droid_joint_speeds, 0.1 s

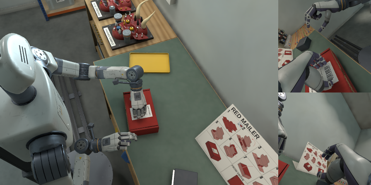R joints -8 32 -66 127 -93 -86 89, 362 -137 173, 84 -23 -49, 46 -17 87, 45, tips 15 17 124, 24 77 126, 7 77 126, -10 41 66, -22 39 60. L joints 30 19 -36 98 -112 92 126, 446 37 99, -5 -1 -100, 19 98 -2, 53, tips 15 -13 125, 21 -80 126, 4 -81 126, -12 -80 122, -27 -83 109. Torso joints 820. Camera 254 -497 1181, 20 50 -84, 93 -37 0

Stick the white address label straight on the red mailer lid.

[0.01, 0.00, 0.01, -0.01, 0.02, 0.01, 0.00, 0.53, 0.000, 0.000, 0.000, 0.000, 0.000, 0.000, 0.000, 0.000, 0.000, 0.000, 0.000, 0.000, 0.000, 0.000, 0.000, 0.12, 0.26, 0.24, 0.00, 0.32, 0.21, -0.12, 0.34, -0.001, -0.024, 0.003, 0.000, 0.000, 0.000, 0.000, 0.038, 0.012, 0.000, 0.000, 0.000, 0.000, 0.000, 0.000, 0.000]
